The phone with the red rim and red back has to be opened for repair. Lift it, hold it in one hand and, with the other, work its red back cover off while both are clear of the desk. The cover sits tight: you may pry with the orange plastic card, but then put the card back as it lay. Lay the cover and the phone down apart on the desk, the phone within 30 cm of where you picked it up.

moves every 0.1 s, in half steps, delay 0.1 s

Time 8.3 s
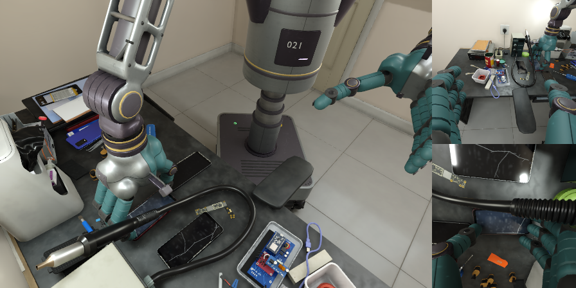C546 R453653341500600499435499424116t500429732i537573735m500573735r463553733e492485408 L586593359432540439432496574202t500620732i537383734m500383734r463383734e668449426

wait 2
R499492502 L496498502499504502500t500496500i500504500m500504500r500504500
R499482502 L489500501499508504500t500491500i500509500m500509500r500509500
R499466504 L479504501498514506500t500488500i500512500m500512500r500512500
R501448511497500497500 L470506502498520509500t500490500i500511500m500511500r500511500
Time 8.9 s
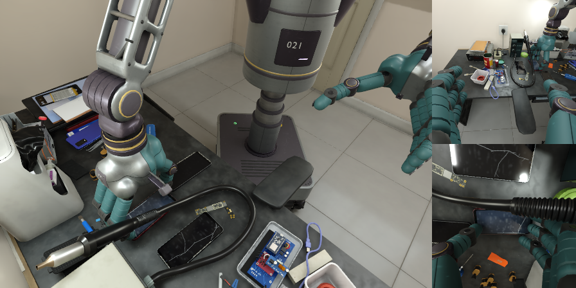C546 R453653341500600499434499424116t500430732i537574735m500574735r463552734e492484409 L585593359430539441434496575199t500615732i537388735m500388735r463388735e669450426

R500432528490500490500 L466508504497524510500t500492500i500511500m500511500r500511500
R497424544485500480500 L463508504496526512500t500494500i500511500m500511500r500511500
R500424557480500474500 L461508504496526512500t500494500i500511500m500511500r500511500
R506430556480498468500 L459508503497526513500t500493500i500511500m500511500r500511500
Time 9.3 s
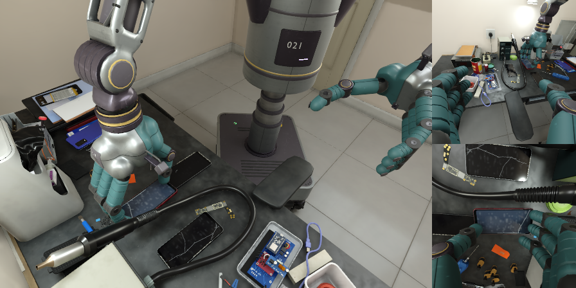C546 R453642346505600493434498424116t500430732i537574735m500574735r463552734e485470415 L577595359418533452448493585173t500604732i537403735m500403735r463403735e670458422

R514442553479496465500 L462508500497526513500t500492500i500511500m500511500r500511500
R520452545481494464500 L462510500496524512500t500492500i500511500m500511500r500511500
R528460538481494464500 L460510498496524512500t500491499i500511500m500511500r500511500
R530462532481492464500 L459510500496524512500t500491499i500505500m500505500r500505500
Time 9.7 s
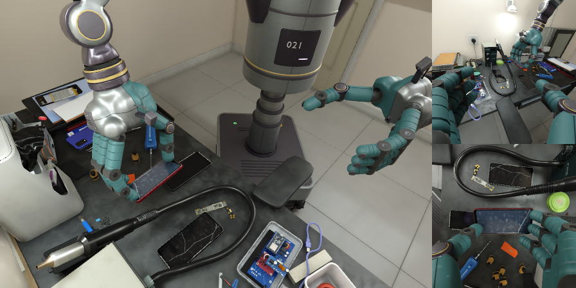C546 R456630355524595479437499423116t500430732i537574735m500574735r463552734e462458435 L569597360408524469466491594152t500596733i537416735m500416735r463416735e668469416

R533466532482492462500 L460508501497524510500t500490499i500504500m500504500r500504500
R534468531480492461500 L460508501497524510500t500490500
R536472532479492462500 L459508500496524512500t500499500i500502500m500502500r500502500
R536476529479492462500 L456508500496524512500t500488501i500508500m500508500r500508500
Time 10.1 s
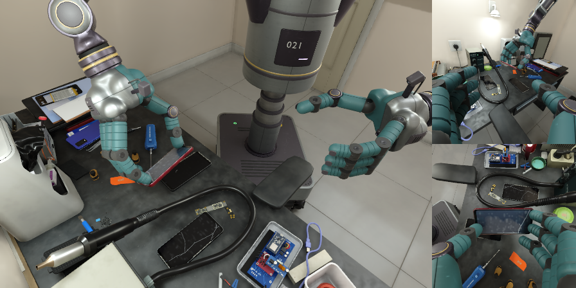C546 R463624361546583470441503419116t500430732i537574735m500574735r463552734e444460450 L560599360402517486484491598135t500585732i537422735m500422735r463422735e662480410

R538476526481492464500 L456508500497524513500t500497500i500501500m500501500r500501500
R539478524481490464500 L455508502497522513500t500492500i500503500m500503500r500503500
R541478526481490464500 L453510503496522512500t500500499i500497500m500497500r500497500
R541480526481492464500 L451508504496522512500
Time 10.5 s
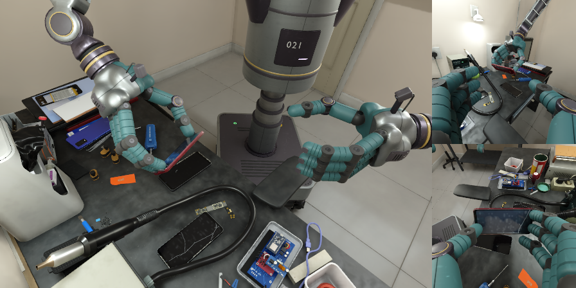C546 R471619366565566464448505415116t500430732i537574735m500574735r463552734e431470460 L551601361400508505504493600125t500579732i537426735m500426735r463426735e654494405

R541480526479492465500 L447506506496524512500
R542480524479490465500 L442508507497524513500t500501500
R542480524479490465500 L433506510497522513500i500499500m500499500r500499500
R542482524481492464500 L429506512497520510500
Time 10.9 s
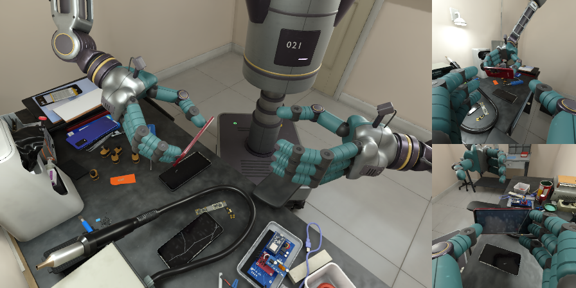C546 R479615371581545461455504411116t500430732i537574735m500574735r463552734e423484467 L540603362403500523523497597126t500579732i537424735m500424735r463424735e642510402

R542482524482492465500 L425500519497512507500
R541482523481492466500 L429496524499504504500
R536482519484492472500 L439494525
R530486517488494477500 L452494521
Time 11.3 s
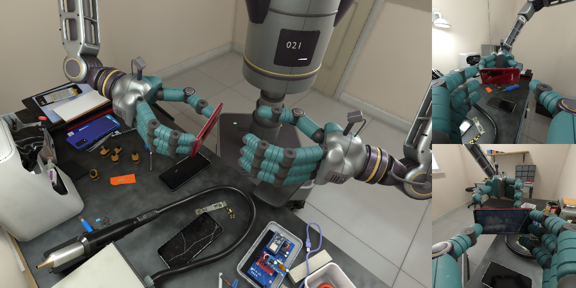C546 R487611375591520463461502408116t500430732i537574735m500574735r463552734e419501470 L525604365406495535535500594127t500579732i537424735m500424735r463424735e630520402

R521488512491496485500 L469494513
R516492508493498489500 L482496509
L493496505
hold
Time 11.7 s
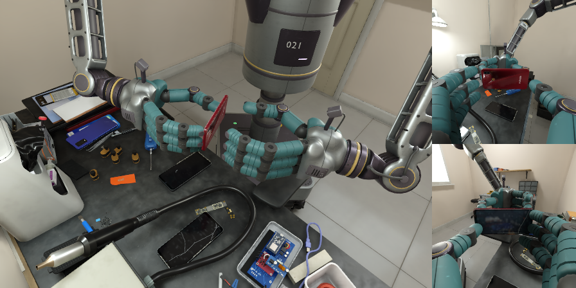C546 R492609378593507465465500406116t500430732i537574735m500574735r463552734e418511471 L517604368406495534534500594127t500579732i537424735m500424735r463424735e626519401

hold
hold
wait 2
L503494503
R503496503 L505492504
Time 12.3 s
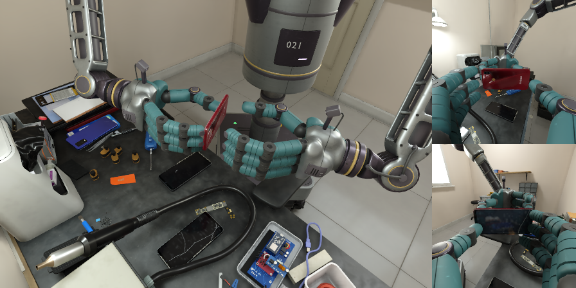C546 R492609378593506465465500406116t500430732i537574735m500574735r463552734e418511471 L517604368406495533533500594127t500579732i537424735m500424735r463424735e626518401

L505492504
R503496503
hold
hold
L492498507
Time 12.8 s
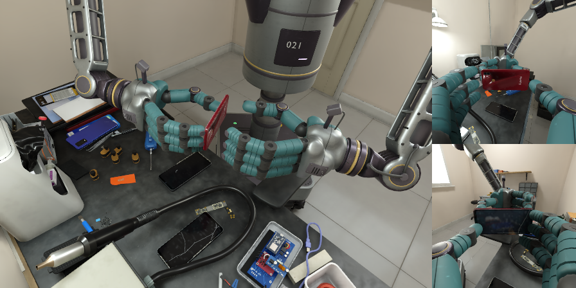C546 R492609378593506465465500406116t500430732i537574735m500574735r463552734e418512471 L517603368406495533533500594127t500579732i537424735m500424735r463424735e627517401

L481498510500502500500
L467498515
L462498515500502500500
L467500515
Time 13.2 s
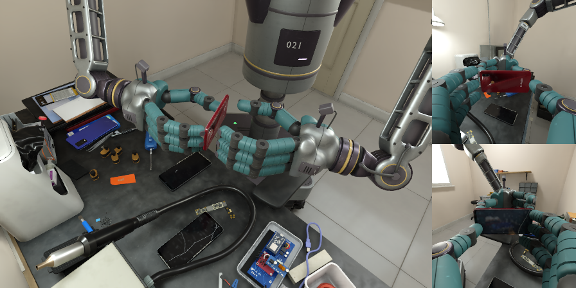C546 R492609378593506465465500406116t500430732i537574735m500574735r463552734e418511471 L512604370406495534534500594127t500579732i537424735m500424735r463424735e624518401

L480498512
L494496508
hold
R503494503
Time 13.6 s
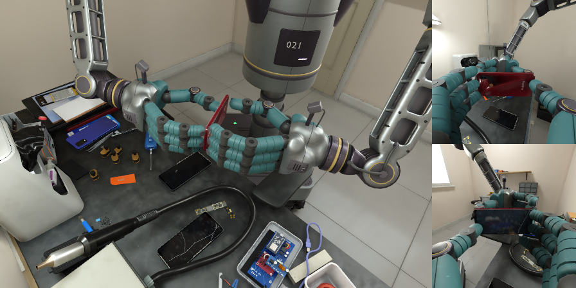C546 R492609378593506465465500406116t500430732i537574735m500574735r463552734e418511471 L508604372406495535535499594127t500579732i537424735m500424735r463424735e621518401

L502496501
hold
L499496504
L496496505
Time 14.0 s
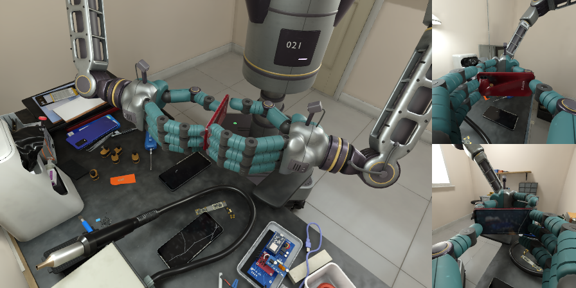C546 R492609378593506465465500407116t500430732i537574735m500574735r463552734e418511471 L508604372406495535535499594127t500579732i537424735m500424735r463424735e621518401

L492496507
L491496505e502512501
L492496507e502510501
L504496501e489508501
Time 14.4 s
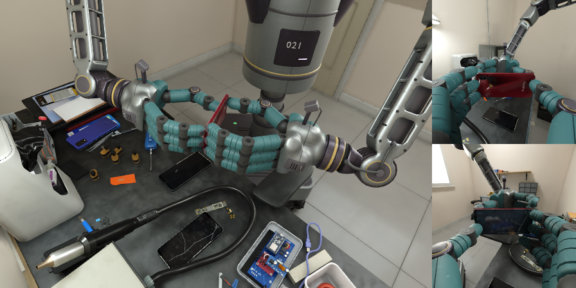C546 R492609378593506465464500407116t500430732i537574735m500574735r463552734e418511471 L506604372406495534534499594128t500579732i537424735m500424735r463424735e621518401

Le486506501
L503496503
hold
hold
hold
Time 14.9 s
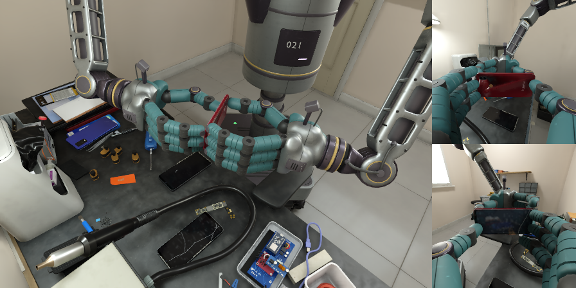C546 R492609378593506465465500406116t500430732i537574735m500574735r463552734e418511471 L507604372406495534535499594128t500579732i537424735m500423735r463424735e620518401

L500496503t500495500i500504500m500504500r500504500
L497496503t500490500i500509500m500509500r500509500
Lt500488500i500512500m500512500r500512500
Lt500490500i500505500m500511500r500510500
Lt500503500i500505500m500501500r500500499
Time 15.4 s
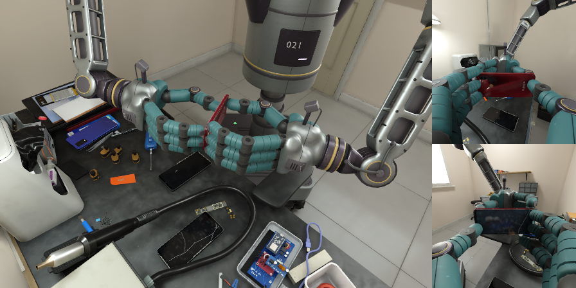C546 R492609378593506465464500407116t500430732i537574735m500574735r463552734e418511471 L506604372406495534534499594119t500575732i537433735m500428735r463428735e620518401

Lt500494500i500502500m500503500r500503500
Lt500480499i500509499m500510500r500510500
Lt500467496i500515498m500517499r500517499
Lt500464495i500515498m500520499r500520499
hold
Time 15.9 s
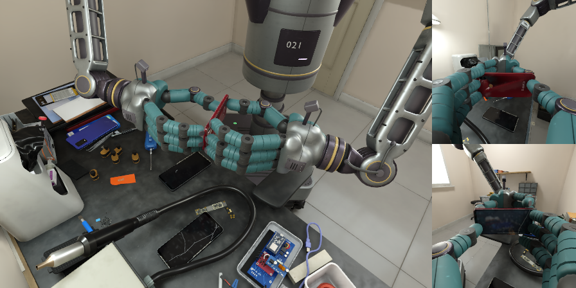C546 R492609378593506464464500407116t500430732i537575735m500574735r463552734e418511471 L506604372406495534534499594118t500573732i537444733m500427735r463427735e620518401

Li500504500
hold
hold
L497504503507500498500
L497512503511500496500
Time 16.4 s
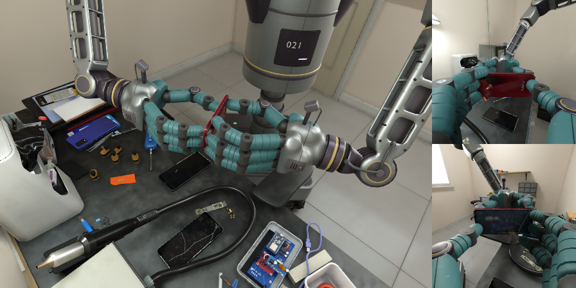C546 R492609378593506464464500407116t500431732i537575735m500575735r463552734e418511471 L506604372406495534534499594118t500572731i537451733m500426735r463426735e620518401

L499512504511500496500
hold
Lt500467496i500499500m500521498r500521498
hold
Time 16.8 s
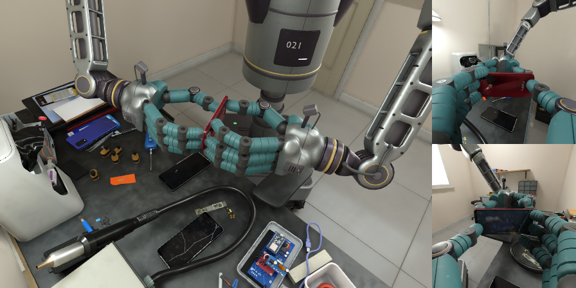C546 R492610378593507464464503407116t500431732i537575735m500575735r463552734e418511471 L506605372406494534535496594118t500572731i537451733m500426735r463426735e619520402

hold
hold
L501510506511500493500
L502516507515500491500
L502516507515500491500
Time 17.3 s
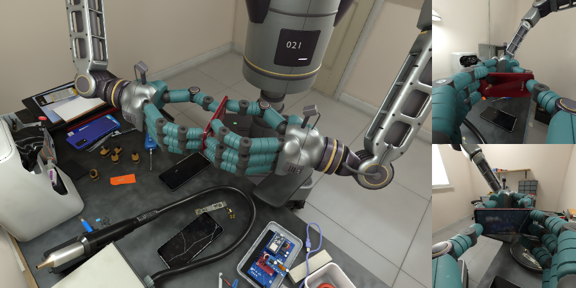C546 R492610378593507464464504407116t500431732i537576735m500575735r463552734e418511471 L506606372406494534535494594118t500572732i537450733m500425735r463425735e619520402

hold
hold
L501506506
hold
hold
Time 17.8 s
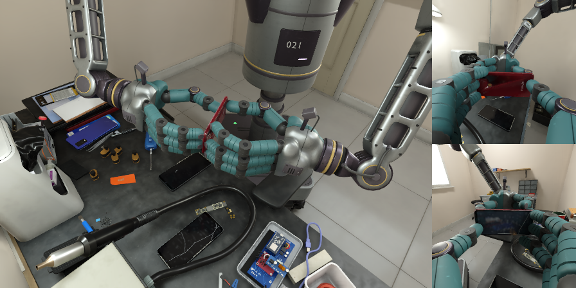C546 R492611378593507464464504407116t500431732i537576735m500575735r463552733e418511471 L506607372406494534535492593119t500572732i537450733m500425735r463425734e619521402

L502514507513500493500
L501522508520502491500
L502522510520502491500
hold
hold
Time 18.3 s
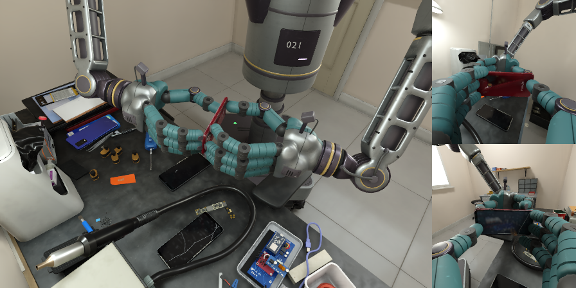C546 R492612378593508464464506407116t500431732i537576735m500575735r463552733e418511470 L506608373406493535535487593119t500571732i537450733m500425735r463425734e618523402

hold
L502506507506500492500
L503496505499500494500
L505490504495500496500
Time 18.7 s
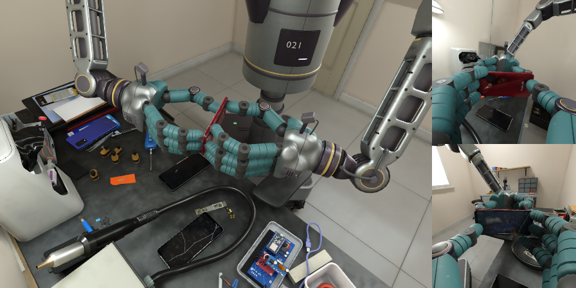C546 R492611378593508464464506407116t500431732i537576735m500575735r463552733e419510470 L506608373406493534535488593119t500571732i537450733m500425735r463425734e619523402

L506486502494500498500
L506488502496500499500
L507490501498500499500
L511494499
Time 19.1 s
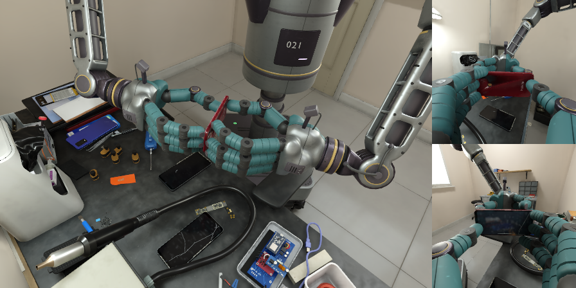C546 R492609378593506465465502406116t500431732i537576735m500575735r463552733e418511471 L507606372406494534534494594118t500571732i537450733m500424735r463425734e620519402

L517496495
L515496497
hold
hold
